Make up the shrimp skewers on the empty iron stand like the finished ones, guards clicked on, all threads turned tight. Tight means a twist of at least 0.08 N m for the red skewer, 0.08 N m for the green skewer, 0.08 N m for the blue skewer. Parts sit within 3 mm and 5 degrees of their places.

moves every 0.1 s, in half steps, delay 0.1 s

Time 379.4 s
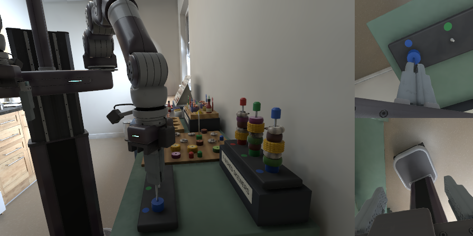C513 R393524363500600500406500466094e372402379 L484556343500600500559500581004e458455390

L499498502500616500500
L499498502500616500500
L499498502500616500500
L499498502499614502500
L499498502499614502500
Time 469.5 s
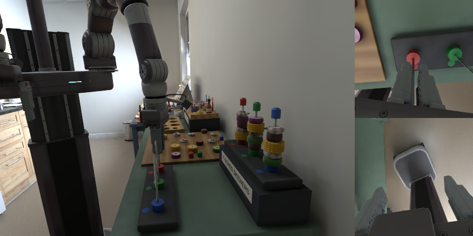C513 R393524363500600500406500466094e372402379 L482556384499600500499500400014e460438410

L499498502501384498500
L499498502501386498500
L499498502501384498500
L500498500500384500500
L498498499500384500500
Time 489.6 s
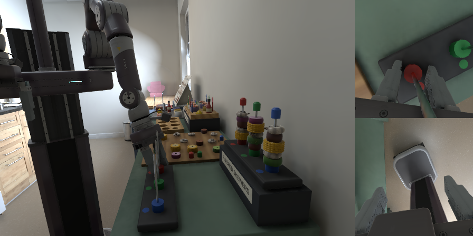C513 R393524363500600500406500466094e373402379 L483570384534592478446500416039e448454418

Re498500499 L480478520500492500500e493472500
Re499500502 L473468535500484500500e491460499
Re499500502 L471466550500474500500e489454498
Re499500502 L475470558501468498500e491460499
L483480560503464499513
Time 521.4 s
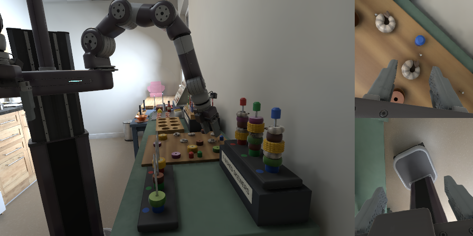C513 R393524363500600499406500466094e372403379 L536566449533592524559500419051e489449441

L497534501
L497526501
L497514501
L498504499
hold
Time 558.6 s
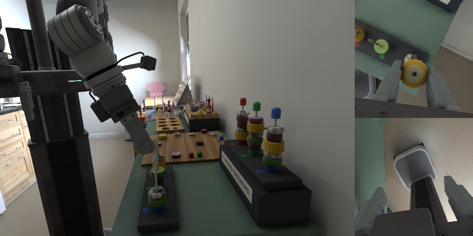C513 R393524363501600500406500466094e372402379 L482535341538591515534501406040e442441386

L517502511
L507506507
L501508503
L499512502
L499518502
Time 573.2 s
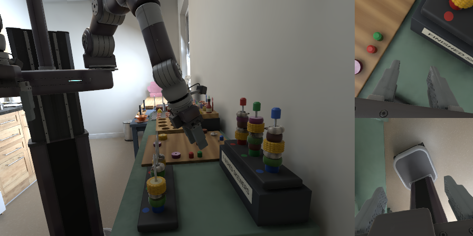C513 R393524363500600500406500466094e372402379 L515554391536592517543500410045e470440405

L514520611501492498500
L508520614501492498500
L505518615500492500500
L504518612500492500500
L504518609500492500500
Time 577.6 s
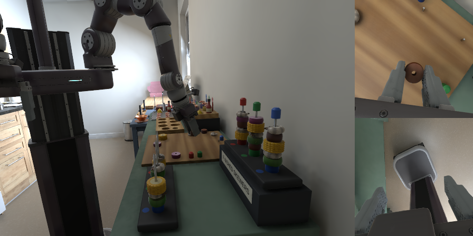C513 R393524363500600499406500466094e373402379 L513557433536591520550499413029e474441432

Re498500503 L448432429502508501500e461432449
L445436427501508503500
L444440424499508502500
L442444420500508500500
L441452417500508500500
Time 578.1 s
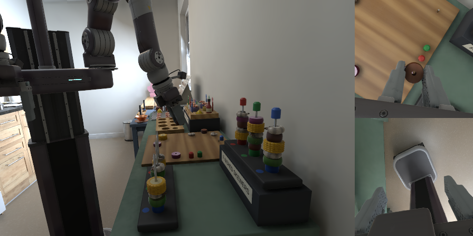C513 R393524363500600499406500466094e372403379 L498539412538591517543499410029e459422418

L439462414499508502500
L437472413499508502500
L437484413500510500500
L441494417500508500500
L454502435499506502500
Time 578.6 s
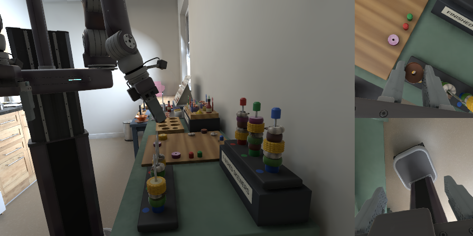C513 R393524363500600499406500466094e372402379 L483533391539591515536499407029e448417408

L469506456499504502500
L483504478
hold
hold
hold
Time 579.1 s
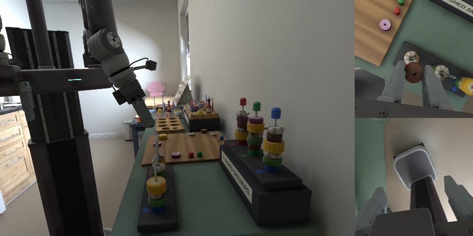C513 R393524363500600500406500466094e372402379 L477534383538591513534499406029e443419403

hold
hold
L499500502
L501500503
hold
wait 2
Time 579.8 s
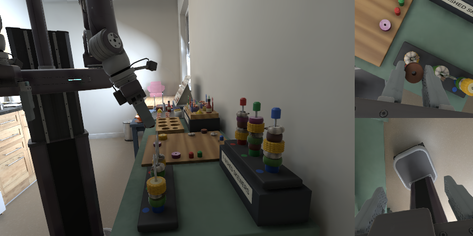C513 R393524363500600500406500466094e372402379 L477534383538591513534499406029e443419403

Re491508506 L507498504
L516498508502502501500
L521500511
L520500510
L513506506
L505508503
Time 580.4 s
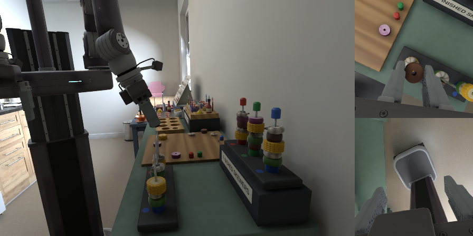C513 R393524363500600500406500466094e371403380 L482535385538592514533500406029e446420404

L502512501
L499514502
L499520502
L498528503
L499546502
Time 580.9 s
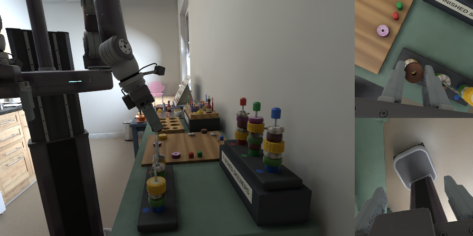C513 R393524363500600500406500466094e371403380 L483539385538591514533501406029e447425402

L498562503
L499570502
L497568501
L496548502
L496524502
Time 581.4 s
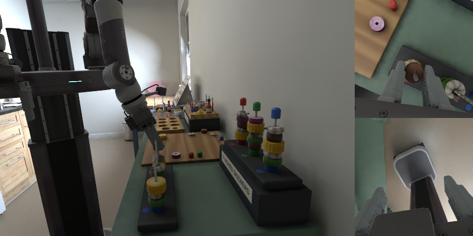C513 R393524363500600500406500466094e371403380 L483556385538591514534501406029e450439397

L499506502
hold
hold
hold
L499498502500500500513
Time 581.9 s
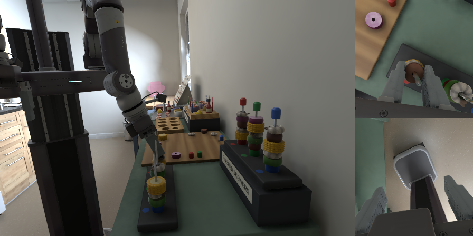C513 R393524363500600500406500466094e371403380 L483558385538591514533500406029e450440397

hold
hold
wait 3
L501480503500498500500
L507462507500492500500
L532452520500482500500
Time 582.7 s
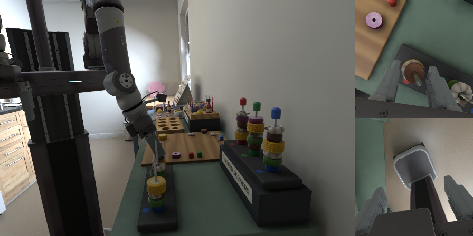C513 R393524363500600500406500466094e371403380 L483555385538591514534500406042e450436398

L557454537500472500503
L579470551500462500500
L589490557501458498500
L588506566501456498500
L582512576501454498500
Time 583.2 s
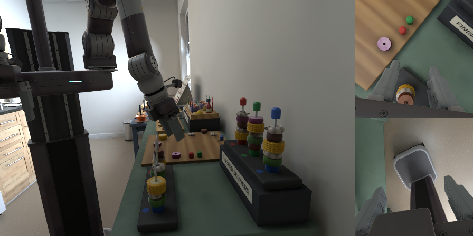C513 R393524363501600500406500466094e371403380 L501548396532592525561500420045e465434406

L568514586501452498500
L559516594501452498500
L547516601501454498500
L539516603501456498500
L529516606501456498500
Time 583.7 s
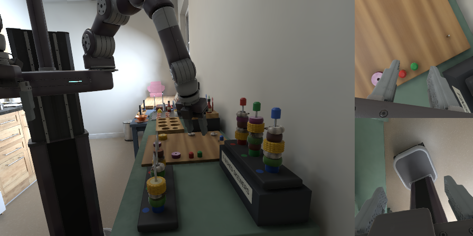C513 R393524363500600500406500466094e371403380 L517552417520592535586501449045e477439416

L526516609501456498500
L520514610501456498500
L516514610501456498500
L514516608501456498500
L514516611503458499500
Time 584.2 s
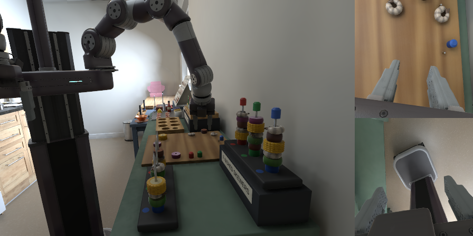C513 R393524363500600500406500466094e371403380 L524557445505592540599501486045e488444434

L514514611503458499500
L514514608501458498500
L514516604501458498500
L514514597503462499500
L508510576503470499500
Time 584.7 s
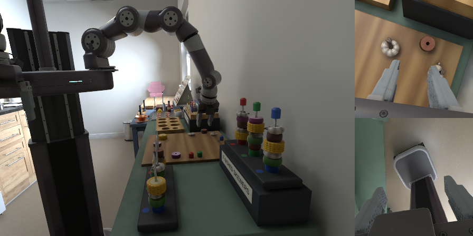C513 R393524363500600500406500466094e371403380 L529561474489592539597501525045e495452453

L504506553501480498500
L502502527501490498500
hold
hold
hold
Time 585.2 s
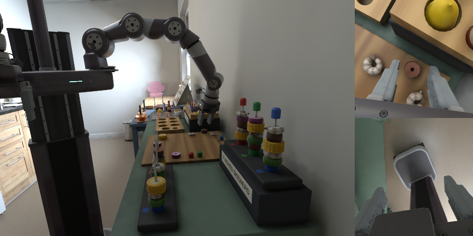C513 R393524363500600499406500466094e371403380 L531563486483591537592501540045e497457462

hold
hold
L497514501
L497532501501498498500
L497542501
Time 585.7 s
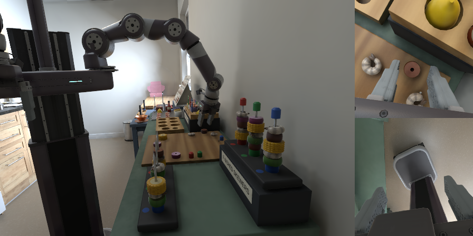C513 R393524363500600499406500466094e371403380 L531566486483591537591500541045e497460462

L497538501
L497528501
L497516501
L497506501
hold
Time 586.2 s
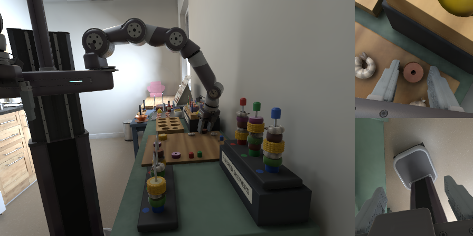C513 R393524363500600499406500466094e371403380 L531573486483591537591500541045e497466462

hold
L497498501500500500481
hold
hold
hold
hold
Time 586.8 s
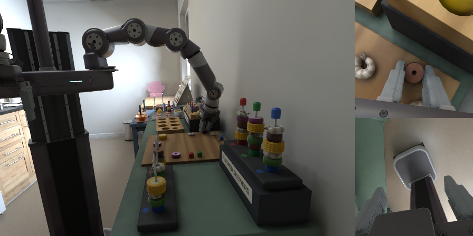C513 R393524363500600499406500466094e371403380 L531573486483591537591500541030e497467462

hold
hold
hold
L496496500
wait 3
L494482491500504500500
L490466479500510500500
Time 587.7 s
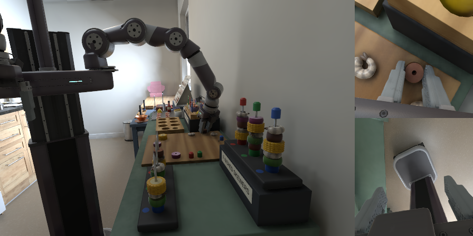C513 R393524363500600499406500466094e371403380 L530572485484591538592500540030e497465461

L482452453498518499500
L473448431500524500500
L467448415499528502500
L464452408499530502500
L463456403499532502500
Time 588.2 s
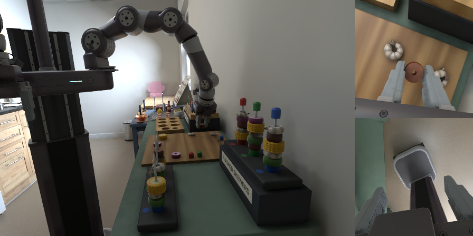C513 R393524363500600499406500466094e371403380 L524560467493591540598499519030e493448448

L463458403499534502500
L464458401499534502500
L464460401499532502500
L463460398499532502500
L464462401499534502500
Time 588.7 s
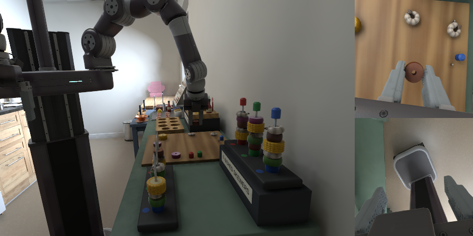C513 R393524363500600499406500466094e371403380 L516551444504591541600499492030e485438433

L464460401500534500500
L463460398500534500500
L465462399499532502500
L466462398499532502500
L464464396499534502500
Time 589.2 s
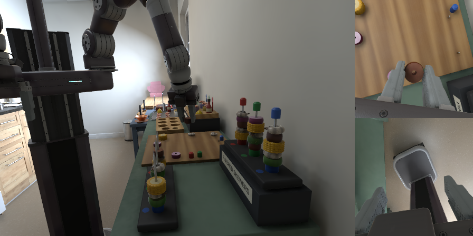C513 R393524363500600499406500466094e371403380 L506540415517591538591500460030e469428415

L462466395500534500500
L463472394500534500500
L463478394499534502500
L463480391497536501500
L463484394497534501500
